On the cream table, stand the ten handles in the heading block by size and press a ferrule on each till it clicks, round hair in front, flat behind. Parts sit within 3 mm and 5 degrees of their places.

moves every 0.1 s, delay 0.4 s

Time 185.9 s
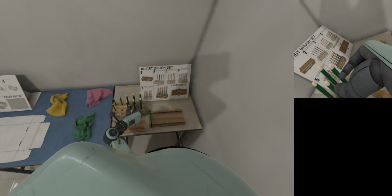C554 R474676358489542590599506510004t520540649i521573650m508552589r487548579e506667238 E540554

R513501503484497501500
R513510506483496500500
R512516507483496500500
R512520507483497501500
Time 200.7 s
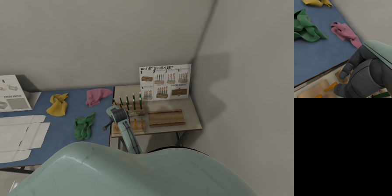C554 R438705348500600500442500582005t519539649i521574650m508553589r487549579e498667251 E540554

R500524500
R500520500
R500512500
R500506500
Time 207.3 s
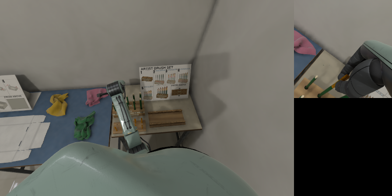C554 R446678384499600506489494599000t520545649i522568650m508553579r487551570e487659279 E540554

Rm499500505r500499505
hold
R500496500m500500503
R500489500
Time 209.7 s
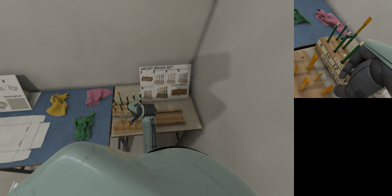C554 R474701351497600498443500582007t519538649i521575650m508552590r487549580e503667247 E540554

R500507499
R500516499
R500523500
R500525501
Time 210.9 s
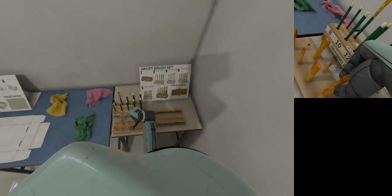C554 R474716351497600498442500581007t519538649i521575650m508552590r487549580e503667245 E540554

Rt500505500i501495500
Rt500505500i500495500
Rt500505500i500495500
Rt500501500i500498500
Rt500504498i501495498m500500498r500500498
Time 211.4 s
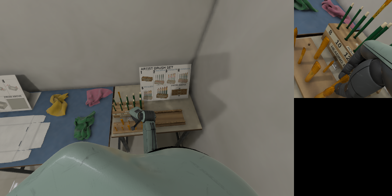C554 R474716351497600498442500581000t520542649i522570650m508552590r487549580e503667245 E540554

Rt500506497i501494497m500499496r500500496
Rt501508498i501493498
Ri501495499m500500496r500500496
Ri501494499m500500496r500500497
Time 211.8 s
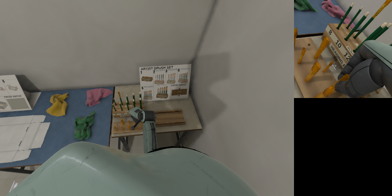C554 R474716351497600498442500581000t519544649i522567651m508552590r487549580e503667245 E540554

Ri501494498m500500496r500500497
R500499500m500500497r500501497
R500493500
R500484500500501500500t502506498m500501498r500501498
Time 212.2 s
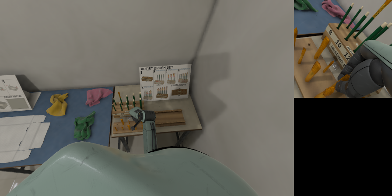C554 R474716351497600498442500581000t519546649i522566651m508552585r487549575e503667245 E540554

R500471500500502500500
R500460500500504500500
R500453500501507501500
R500450501501509501500
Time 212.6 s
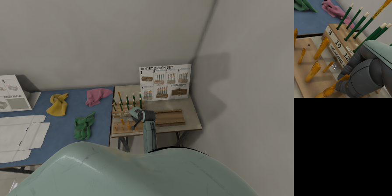C554 R474714351497600498442500582000t519546649i522566650m508552581r487550571e503667245 E540554

R498449505500510500500
R495450511500512500500
R490457522501514501500
R485465531501515501500
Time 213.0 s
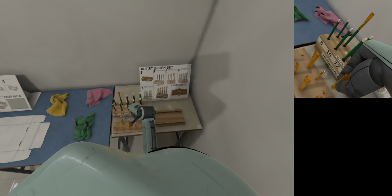C554 R474696351496600500449498586000t519546649i522566650m508553580r487550571e503667247 E540554

R482474539501515501500
R481481543501514501500
R480488544501511501500
R481492542502508500500
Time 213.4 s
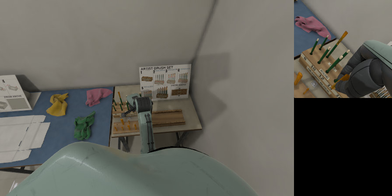C554 R471676358496600502467496594000t519546649i522566650m508553580r487550570e500665261 E540554

R486495532502505500500
R491498521
R496500510
hold
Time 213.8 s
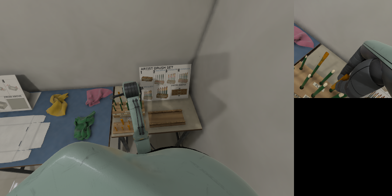C554 R462668377495600504486496599000t519546649i522566650m508553580r487550570e493660278 E540554

hold
hold
R501505500
R501509500500499500500
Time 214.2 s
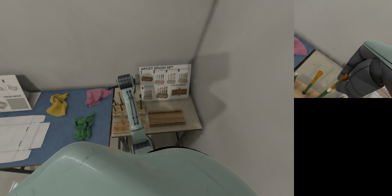C554 R459667385495600505489495599000t519546649i522566650m508553580r487550570e491658283 E540554

R501509500
R500507500
R500506500
R500506500
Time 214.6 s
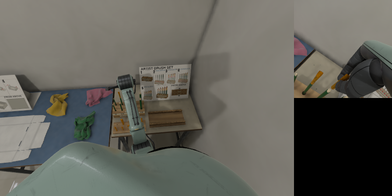C554 R459669385495600505489494599000t519546649i522566650m508553580r487550570e492658281 E540554

R500504500
Rt503506498m500501499
hold
hold
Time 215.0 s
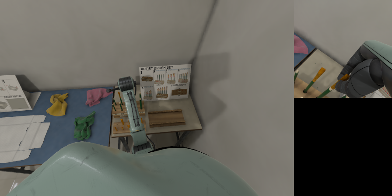C554 R459672385495600505488494599000t519546649i522566650m508553580r487550570e492659280 E540554

R500502500
R500504500
R500504500
R500504499
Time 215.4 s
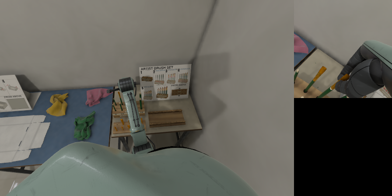C554 R459673385495600505488494599000t520546648i522566650m508554579r487550570e492659280 E540554

R500503499
R500502500
R500502500
hold
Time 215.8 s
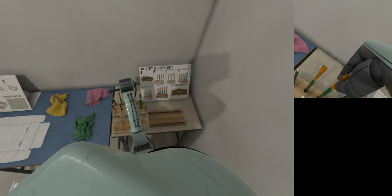C554 R459674385495600505488494599000t520546648i522566650m508554579r487550570e492659279 E540554

hold
R500501500499500500500t502505499i501496499
Rt501502500i500499500
Rt500499500i500501500
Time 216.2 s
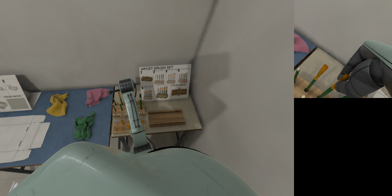C554 R459675385495600505488494599000t520546648i522566650m508554579r487550570e492659279 E540554

hold
Rt500499500
Rt500499500i500501500
Rt500497500i499503500
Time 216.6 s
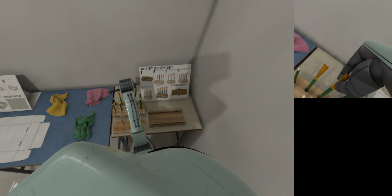C554 R459675385495600505488495599000t520545649i522567651m508554579r487550570e492659280 E540554

Rt500492499i498508499m500500502r500499503
Rt500494500i499507500m500498505r500499506
Rm500500504r500499506
R500499500m500500503r500499505
R500492500m500500503
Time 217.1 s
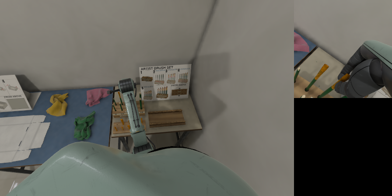C554 R459675385495600505488495599000t519542649i522569650m508554579r487550571e492659279 E540554

R500483500m500500503r500500502
R500472498m500500503
R501464493500499500500m500500503r500500501
R502464479500496500500
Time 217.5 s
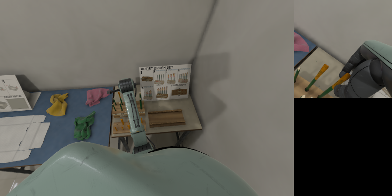C554 R459675385495600504488495599008t519537649i521575650m508553584r487548578e492659280 E540554

R504473465499494500500m499500502
R504495458498491500500
R504517458497489500500m500500501
R504533463497488501500
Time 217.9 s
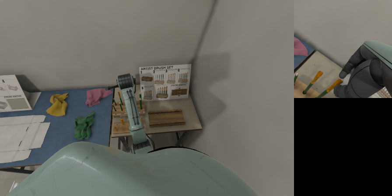C554 R459662382495600505487494599008t519537649i521575650m508552588r487548579e491658283 E540554

R503540468498489501500
R503543471498489501500
R503543472498489501500
R502543472498490500500
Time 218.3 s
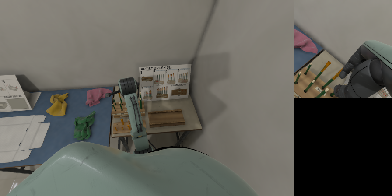C554 R461662365494600503473496596008t519537649i521575650m508552589r487548580e496663270 E540554

R502543472498490500500
R503542473498490501500
R503539475499491501500
R502529481499493500500
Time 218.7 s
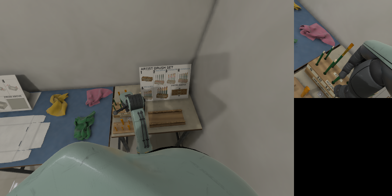C554 R462681352493600499457498590008t519537649i521575650m508552589r487548580e501667252 E540554

R501518487499496500500
R500509494500498500500
hold
hold
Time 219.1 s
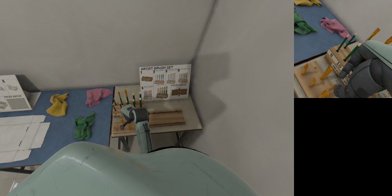C554 R463699340493600496445500583008t519537649i521575650m508552589r487548580e504667239 E540554

hold
R500507500
R500517500
R500525500
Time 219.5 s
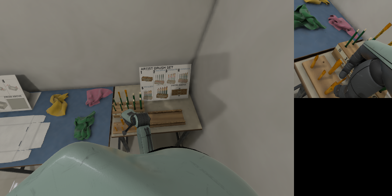C554 R463702338493600495442500582008t519537649i521575650m508552589r487548580e505667237 E540554

R500528501
R500523500
R501515500500500500500
R500507499
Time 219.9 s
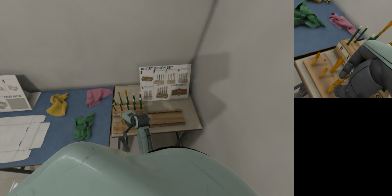C554 R463709338493600495442500582008t519537649i521575650m508552589r487548580e505667236 E540554

hold
R500500500
Rt500502500i500497500
Rt500505500i500494500
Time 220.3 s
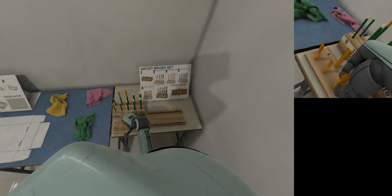C554 R463716338493600495442500582008t519537649i521575650m508552589r487548580e505667235 E540554

Rt500505500i501494500
Rt500505500i501494500
Rt500504500i501494500
Rt500504500i501494500
Rt500502499i500496499
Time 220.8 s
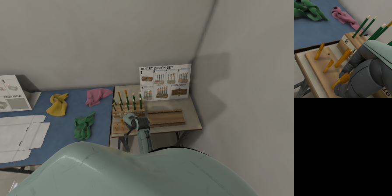C554 R463716338493600495442500582002t520541649i521570651m508552589r487548580e505667235 E540554

Rt501506498i501494497m500500497r500501497
Rm500499496r500500496
Rt501510498i501494498
Rm500500496r500500497
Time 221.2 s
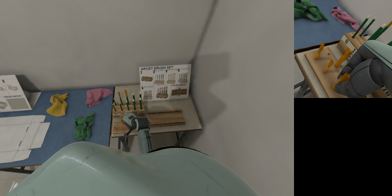C554 R463716338493600495442500582000t519543649i522566651m508552589r487548580e505667235 E540554

Rt501507498i501492498m500500496r500500497
hold
R500499500t502507498m500500497r500501497
R500493500
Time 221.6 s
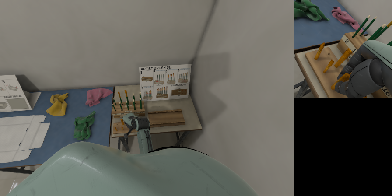C554 R463716338493600495442500582000t519545649i522566651m508552585r487548575e505667235 E540554

R500485501
R501475505500502500500i501493498m500501498r500501499
R502466511500504501500
R503461519501506501500
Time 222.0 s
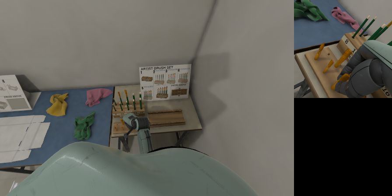C554 R463715338493600495442500582000t519544649i522565651m508552581r487549571e505667235 E540554

R504460524501508500500
R505460526500509500500
R505459527500508501500
R505459527501508501500
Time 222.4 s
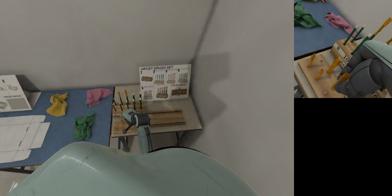C554 R464701343492600497447499585000t519544649i522565651m508553579r487550571e504667240 E540554

R505459526501509500500
R505460527501509500500
R504461528501509500500
R506465532501509500500
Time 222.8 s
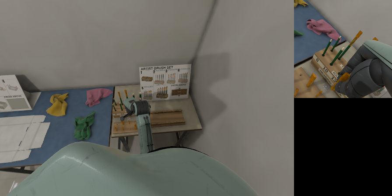C554 R466683355490600499459497591000t519544649i522565651m508553579r487550571e501667254 E540554

R507472536501509501500
R507486540501509501500
R507498540501508500500
R505505530501505500500
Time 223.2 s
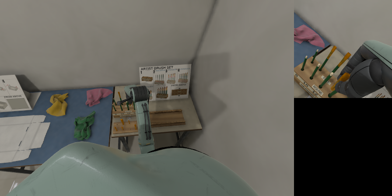C554 R468666368490599501472496596000t519544649i522565651m508553579r487550571e499663272 E540554

R503507519501503500500
R501505508
Rt503507498
hold
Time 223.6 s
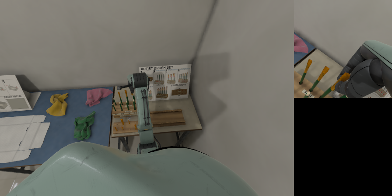C554 R471663384489599503483496598000t519544649i522565651m508553579r487550571e497658283 E540554

R500500500
hold
R501504501501501500500
R501507501
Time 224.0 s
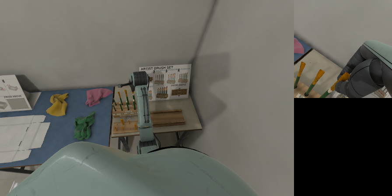C554 R471664386489599503484495599000t519544649i522565651m508553579r487550571e497658284 E540554

R501508501
R500508501
R500507501
R500506500
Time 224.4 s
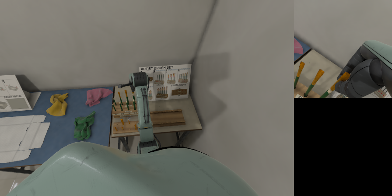C554 R472666387489599504485494599000t519544649i522565651m508553579r487550571e498658283 E540554

hold
hold
R500500500
hold
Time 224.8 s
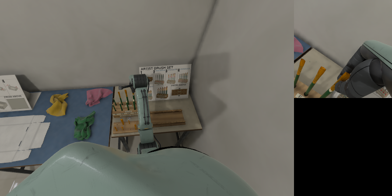C554 R472669387489599504485494599000t519544649i522565651m508553579r487550571e498659282 E540554

R500501500
R500502499
R500504499
R500504499
R500505499501500501500
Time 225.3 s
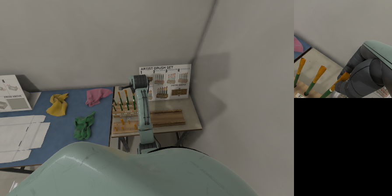C554 R472670387489599504485494599000t519544649i522565651m508553579r487550571e498659282 E540554

R500504500
R501503500500500500500
hold
hold
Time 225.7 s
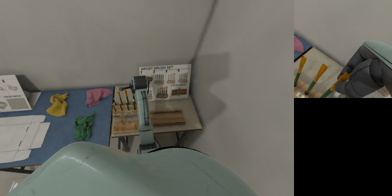C554 R472672387489599505485493599000t519544649i522565651m508553579r487550571e498659280 E540554

hold
Rt501504499i500497499
Rt500499500i500499500
Ri500501500
Rt500499500
Rt500499500i500501500
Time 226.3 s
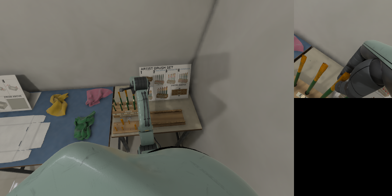C554 R472672387489599505485493599000t519544649i522565651m508553579r487550571e498660280 E540554

Ri499505500
Rt501497500i499510500m500500501
Rt501493499i498519499m500499505r500499504
Rt500492499m500500507r500499506
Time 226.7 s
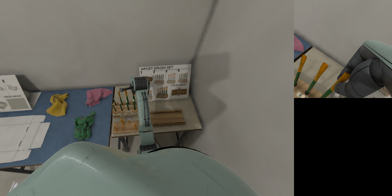C554 R472672387489599505485493599000t519541649i522564651m508553579r487550571e498660280 E540554

Rt499496500i499505499m500500506r500499506
Rt499501500i500497500m500500505r500499505
Rm500500503
Rt500502500i500497500m500500503
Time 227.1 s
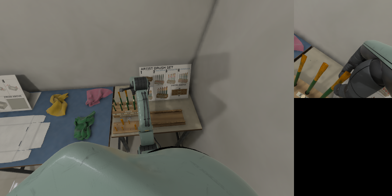C554 R472672387489599505485493599012t520535648i521580650m508552583r487549574e498660280 E540554

Rr500500501
R500495500
R500487500
R499477499
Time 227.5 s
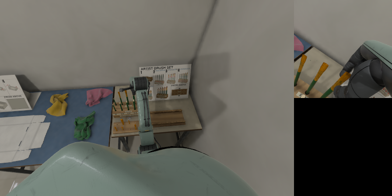C554 R472672387489599505485493599010t519536648i521577650m508552588r487548579e498660280 E540554

R499466498
R494461490499499500500
R487464477499496500500
R481481467498493500500
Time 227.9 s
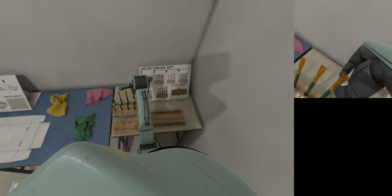C554 R472667386489599505485493599009t519536649i521576650m508552589r487548580e498659282 E540554

R478504462497490500500
R479524464497488500500
R482536469497488500500
R484543473497489500500
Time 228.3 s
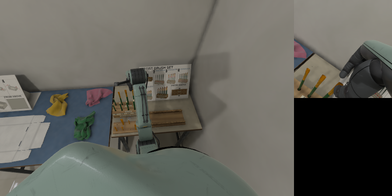C554 R467653378488599504480494598009t519536649i521576650m508552590r487548580e496657285 E540554

R486545476498491500500
R488546478498493500500
R488546479499495500500
R489547480499496501500
